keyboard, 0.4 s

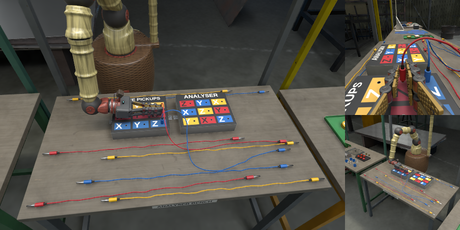R -42 724 676, 98 16 11, 11 -1 -99, 13. Base. Camera 809, 2 75 66, 100 -3 0

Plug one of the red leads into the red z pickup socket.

> d1 s1 x13
